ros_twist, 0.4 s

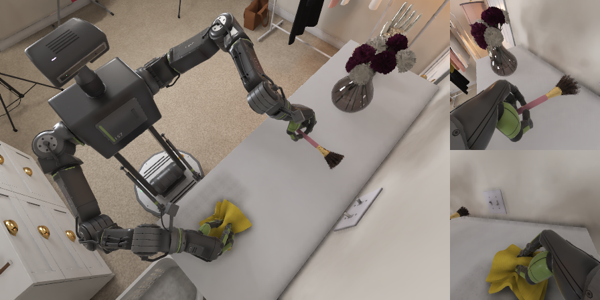R 630 1 27, 3 72 -69, 99 9 13, 9, tips 17 26 124, 24 48 125, 7 53 125, -10 42 56, -22 42 51. L 614 360 78, 44 -8 -89, -18 -98 0, 1, tips 19 -34 106, 19 -56 108, 6 -45 62, -10 -43 56, -22 -41 51. Camera 699 -44 723, -32 28 -90, 71 70 -3

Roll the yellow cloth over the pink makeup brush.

right_twist: {linear: {x: -0.002, y: 0.003, z: 0.076}, angular: {x: 0.00, y: -0.01, z: 0.01}}
right_gripper: {position: 0.000}
right_thumb: {thumb_x: 0.000, thumb_y: 0.000, thumb_z: 0.000}
right_index: {index_x: 0.000, index_y: 0.000, index_z: 0.000}
right_middle: {middle_x: 0.000, middle_y: 0.000, middle_z: 0.000}
right_ring: {ring_x: 0.000, ring_y: 0.000, ring_z: 0.000}
right_little: {little_x: 0.000, little_y: 0.000, little_z: 0.000}
left_twist: {linear: {x: -0.006, y: -0.011, z: 0.004}, angular: {x: 0.00, y: 0.01, z: -0.06}}
left_gripper: {position: 0.000}
left_thumb: {thumb_x: 0.000, thumb_y: 0.000, thumb_z: 0.000}
left_index: {index_x: 0.000, index_y: 0.000, index_z: 0.000}
left_middle: {middle_x: 0.000, middle_y: 0.000, middle_z: 0.000}
left_ring: {ring_x: 0.000, ring_y: 0.000, ring_z: 0.000}
left_little: {little_x: 0.000, little_y: 0.000, little_z: 0.000}
